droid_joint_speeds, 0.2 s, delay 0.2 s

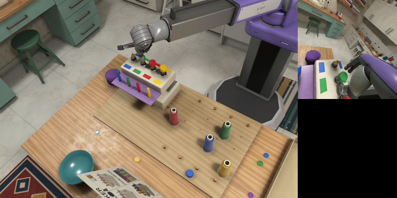R joints 19 101 286 -36 -112 103, 711 -342 271, 0 0 -100, -69 -73 0, 42, tips 15 19 122, 24 76 123, 6 76 123, -9 32 78, -18 32 70. Torso joints 693. Base. Camera 1230 266 1037, -37 -45 -81, -65 75 -11

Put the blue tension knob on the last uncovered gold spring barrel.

[-0.32, 0.01, -0.032, -0.06, 0.26, -0.22, 0.55, 0.000, 0.000, 0.000, 0.000, 0.000, 0.000, 0.000, 0.000, 0.000, 0.000, 0.000, 0.000, 0.000, 0.000, 0.000, 0.000, 0.000, 0.000, 0.00]
